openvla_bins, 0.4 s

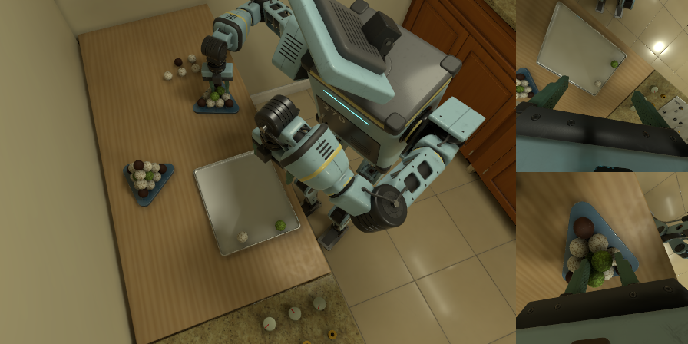R -148 -324 1409, 0 47 88, 100 2 -1, 44. L 40 -19 947, 1 47 88, 68 65 -35, 110. Base. Camera 1151, -1 -47 -88

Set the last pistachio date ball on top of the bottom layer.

127 108 90 128 128 128 102 128 128 128 128 128 128 255 128 128 128
